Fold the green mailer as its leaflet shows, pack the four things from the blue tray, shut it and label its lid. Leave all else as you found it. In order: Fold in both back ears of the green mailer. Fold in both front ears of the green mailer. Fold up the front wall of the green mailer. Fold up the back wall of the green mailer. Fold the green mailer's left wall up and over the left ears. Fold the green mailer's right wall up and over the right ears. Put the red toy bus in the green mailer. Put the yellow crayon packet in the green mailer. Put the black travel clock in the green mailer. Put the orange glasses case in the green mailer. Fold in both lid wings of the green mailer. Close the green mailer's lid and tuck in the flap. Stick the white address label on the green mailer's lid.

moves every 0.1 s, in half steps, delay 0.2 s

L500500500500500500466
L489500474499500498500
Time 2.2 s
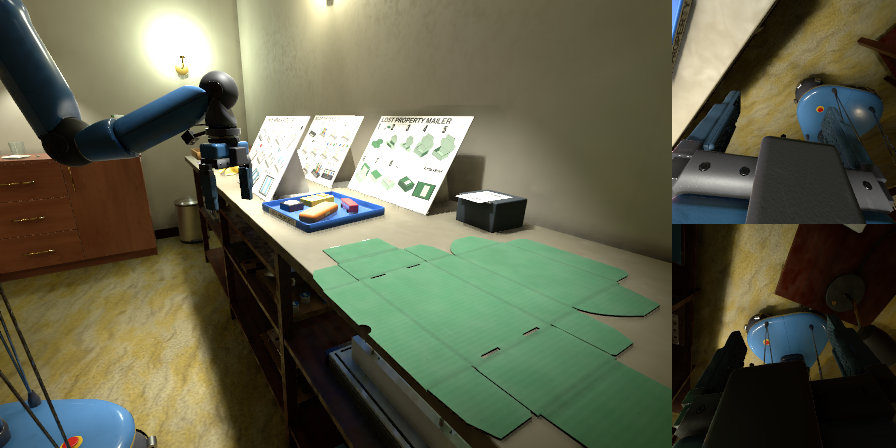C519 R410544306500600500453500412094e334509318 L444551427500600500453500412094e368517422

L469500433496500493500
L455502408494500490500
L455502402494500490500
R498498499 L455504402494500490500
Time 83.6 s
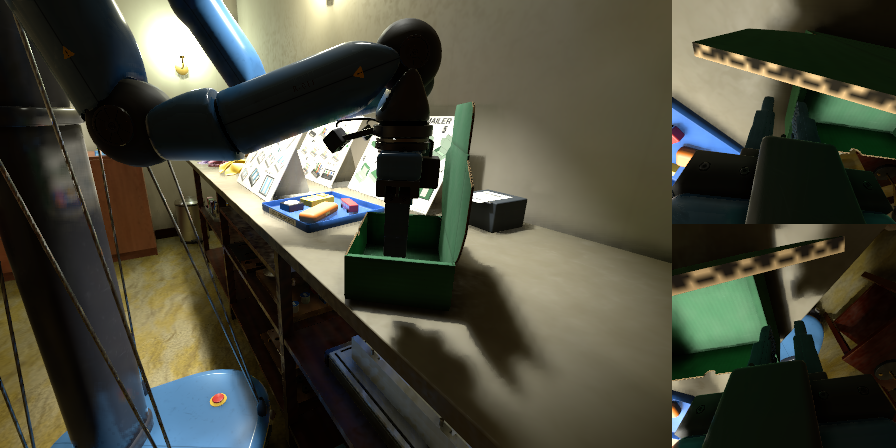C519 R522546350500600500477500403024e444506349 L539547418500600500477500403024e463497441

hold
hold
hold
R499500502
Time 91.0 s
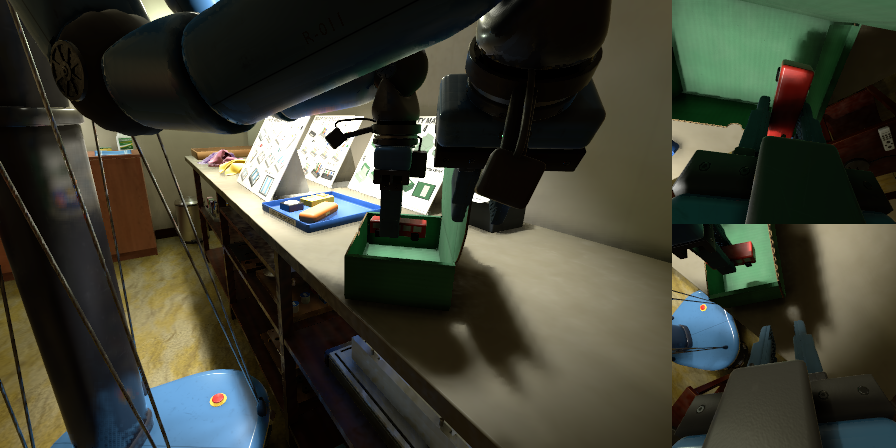C519 R537526326515579560597500477024e458496325 L524547370500600500477500403032e461491420

L500566500
R500500500 L500562500
L500556500
L500546500
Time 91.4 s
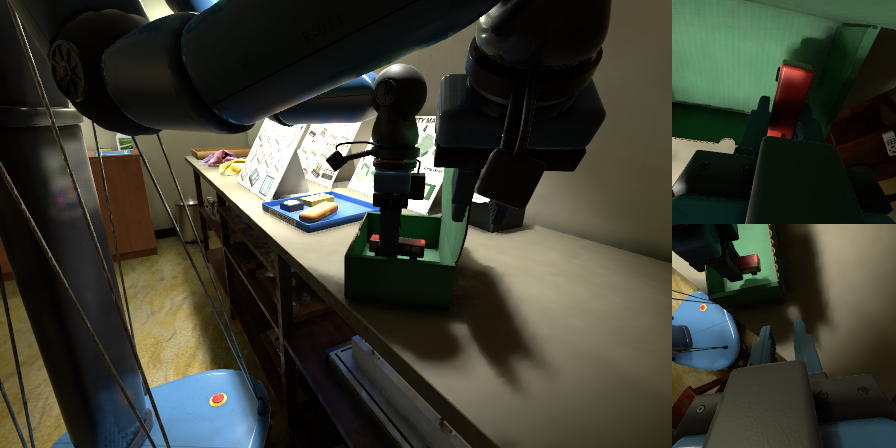C519 R537526326515579560597500477024e458496325 L524559370499600500477500403032e462490419

L498534499
L498522499
L500510500
hold
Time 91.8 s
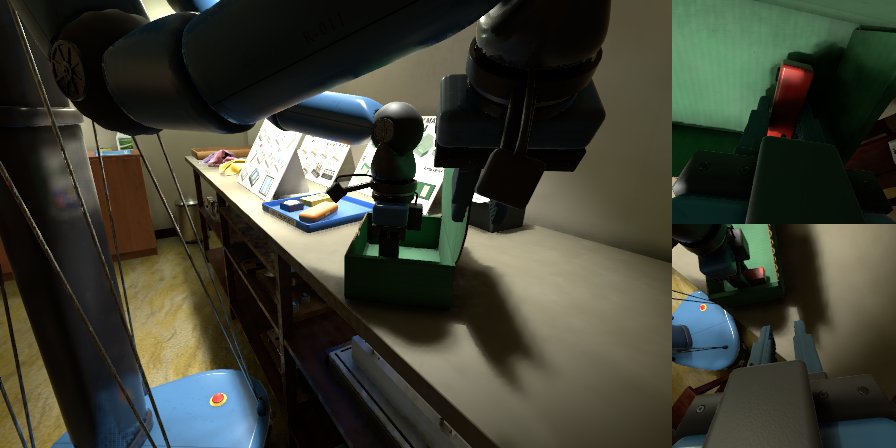C519 R537526326515579560597500477024e458496325 L524568370500600500477500403032e463488418

hold
L499500502500500500514
L499500502500500500508
hold
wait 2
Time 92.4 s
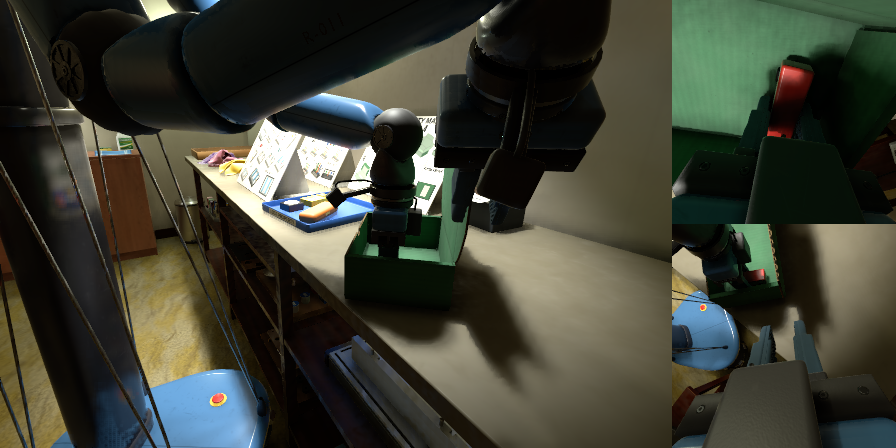C519 R537526326515579560597500477024e458496325 L524570370500600500477500403032e464488418

hold
hold
hold
L500494500
L501460498
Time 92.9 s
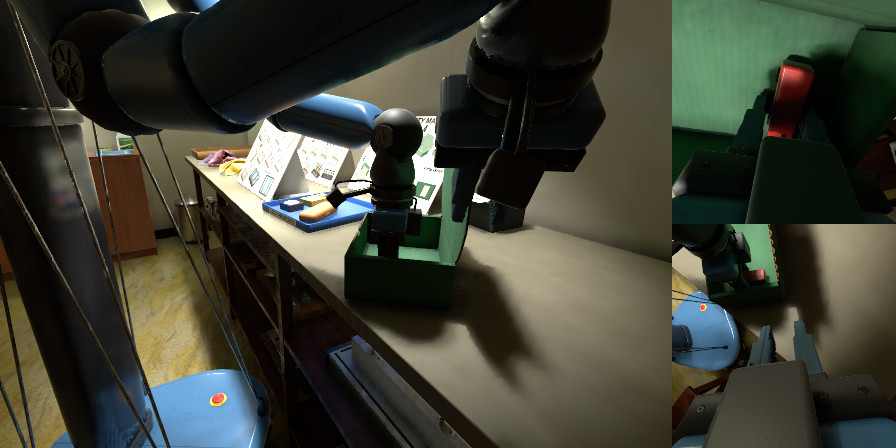C519 R537526326515579560597500477024e458496325 L524570370500600500477500403040e464488418

L501422498
L498406499
L495410509500498500500
L486434544501490496500
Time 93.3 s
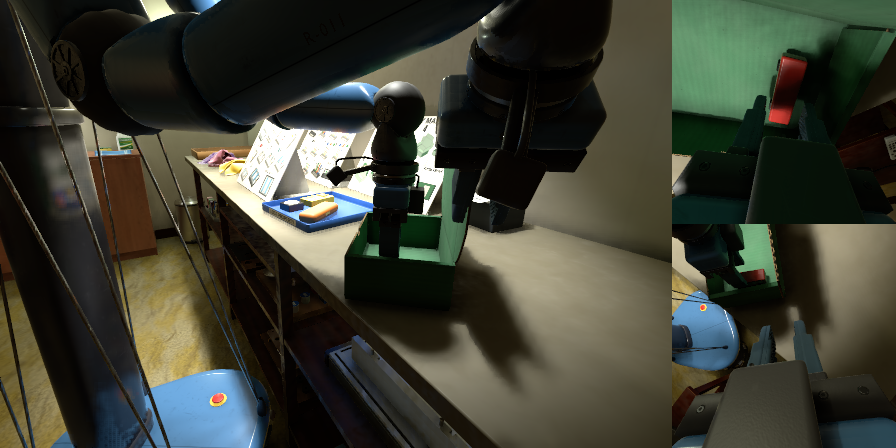C519 R537526326515579560597500477024e458496325 L524556370500600500477500403040e461491420

L477462583502482492500
L468486607504476493500
L465498617505474491500
L462502618505474491500
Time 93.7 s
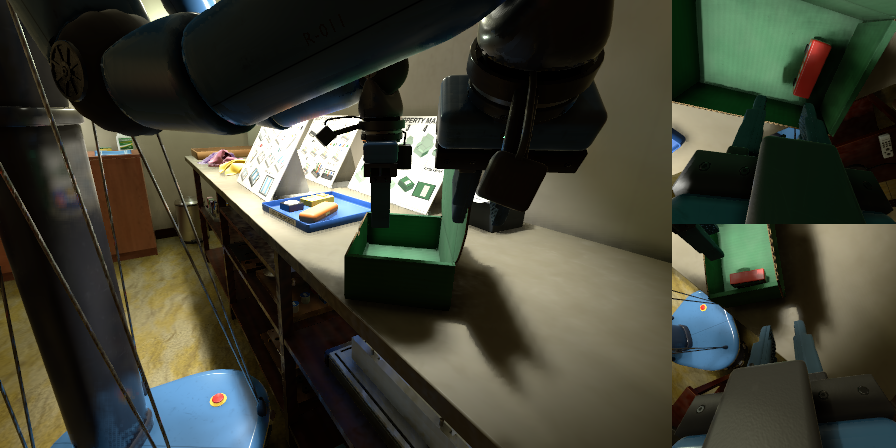C519 R537526326515579560597500477024e458496325 L519546385505600501489502401040e452500430

L462502618505472491500
L464502619505472491500
L464504619505474491500
L462504620505474491500
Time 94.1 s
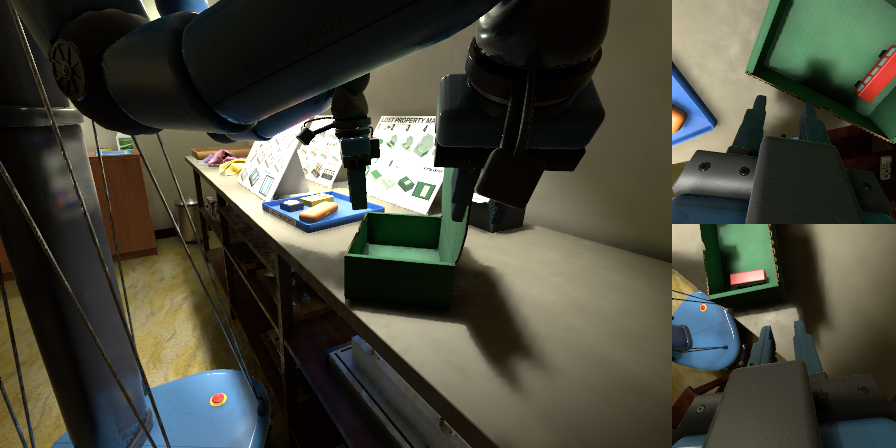C519 R537526326515579560597500477024e458496325 L513546408511599504507504400040e441507441

L462504620505472489500
L464504619505472489500
L464506619505472489500
L464508619505474491500
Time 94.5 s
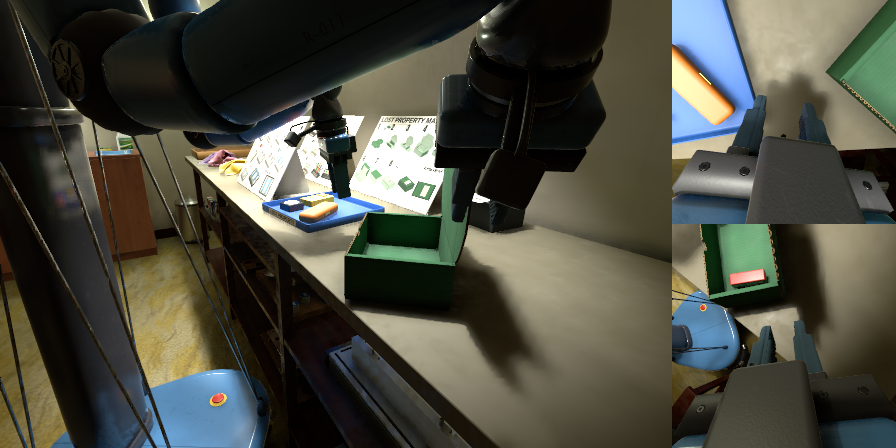C519 R537526326515579560597500477024e458496325 L505547434517598509527505404040e424512452

L464512619505474491500
L464514619505472489500
L462516618505472489500
L462518618505472489500
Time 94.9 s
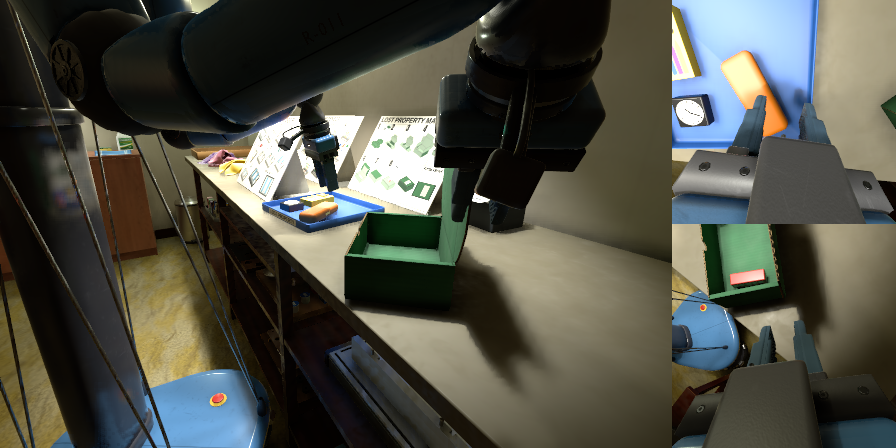C519 R537526326515579560597500477024e458496325 L497549459522596515546504411040e409512457

L464518619505472489500
L465518617505474489500
L465516609505476491500
L478510569504484495500
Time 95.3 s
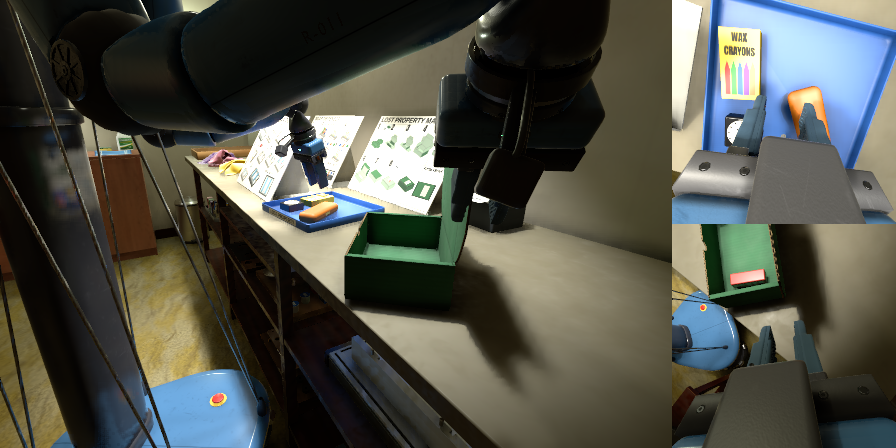C519 R537526326515579560597500477024e458496325 L489553488526594523565500424040e398510451

L493504525
hold
hold
L498508499500498500527
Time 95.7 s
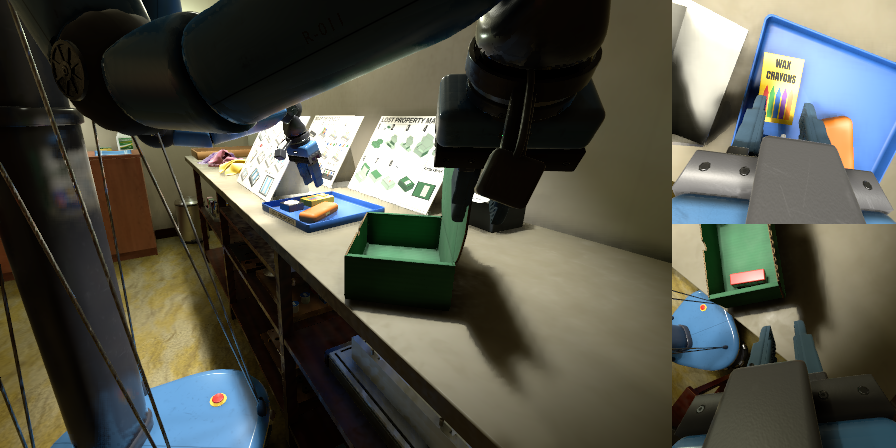C519 R537526326515579560597500477024e458496325 L486554497527593526570500429040e399510448

L496516501
L497518503
L497518503
L498518501
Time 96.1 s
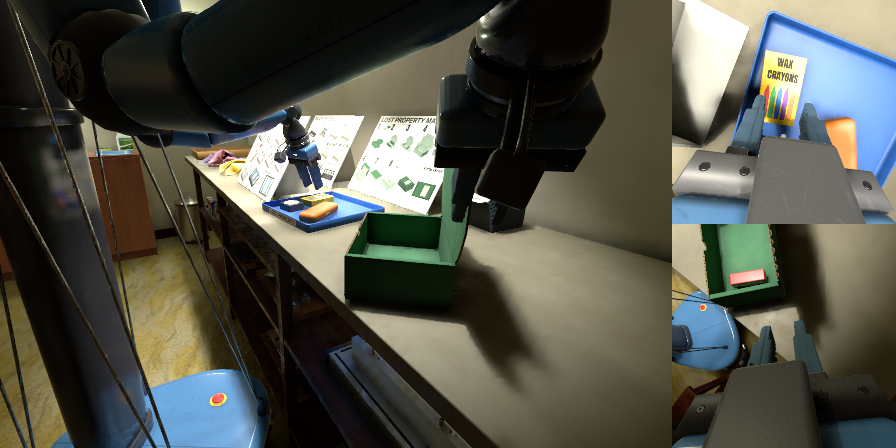C519 R537526326515579560597500477024e458496325 L486557497526593526571500429048e398510448

L498518499
L496520499
L498522501
L499524502
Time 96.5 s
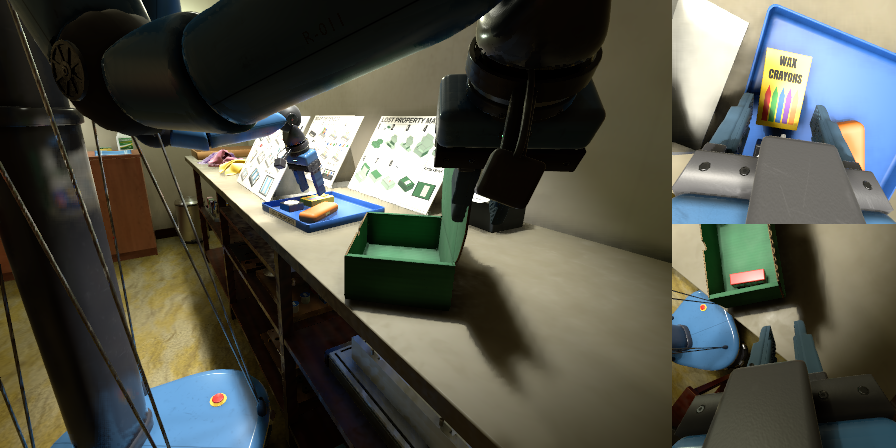C519 R537526326515579560597500477024e458496325 L485561497526593526571500429067e398510448

L500522500
L500522500
L500522500
L500512500
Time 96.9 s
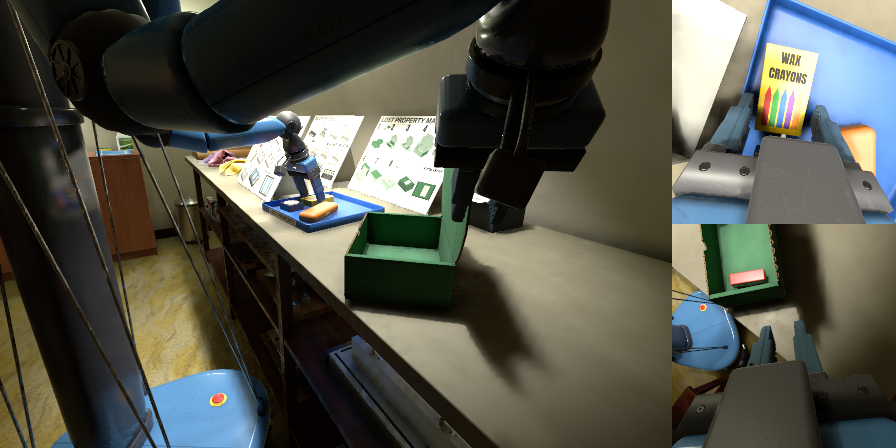C519 R537526326515579560597500477024e458496325 L485567498526593526571500429067e398510448

hold
hold
L498500499500500500460
L500500500500500500460
L500500500500500500460
